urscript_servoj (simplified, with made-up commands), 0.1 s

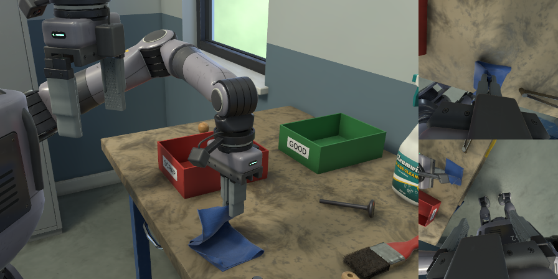R joints 151 -9 -112 61 -24 99 -118, 337 57 305, 0 0 -100, 0 -100 0, 94. L joints 119 42 -115 93 111 -84 101, 477 246 76, 1 0 -100, 83 -56 0, 8. Torso joints 318. Camera 644 -379 485, -30 87 -39, 95 32 0
right: servoj([2.6319, -0.1484, -1.9496, 1.0597, -0.4223, 1.7322, -2.0543])
right: rq_move(0)
left: servoj([2.0804, 0.7267, -2.0135, 1.6157, 1.9330, -1.4715, 1.7610])
left: rq_move(234)
set_torso([0.318])

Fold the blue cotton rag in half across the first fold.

left: servoj([2.0469, 0.6313, -2.0223, 1.5000, 1.9672, -1.5563, 1.7223])
left: rq_move(233)
